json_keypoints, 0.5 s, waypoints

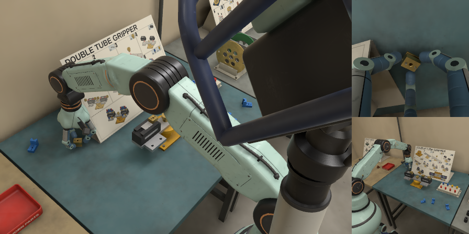R 637 19 25, -1 0 -100, 72 69 -1, 34, tips 0 -25 147, 22 12 147, -21 13 147. Base. Camera -33 484 889, 39 -61 -69, -79 -60 8
{"arm": {"points": [637.8, 18.9, 144.8, 617.1, 0.2, 25.0, 656.0, 37.4, 24.5], "thumb": [0.0, -24.7, 146.7], "index": [21.7, 12.4, 146.5], "middle": [-21.4, 12.9, 146.9]}, "base": [0.0, 0.0, 0.000]}

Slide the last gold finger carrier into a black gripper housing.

{"arm": {"points": [637.4, 18.5, 145.4, 621.5, 4.1, 25.6, 651.2, 32.5, 25.3], "thumb": [0.0, -17.4, 146.7], "index": [16.3, 9.2, 146.6], "middle": [-14.5, 8.7, 147.0]}, "base": [-0.1, -0.1, 0.000]}
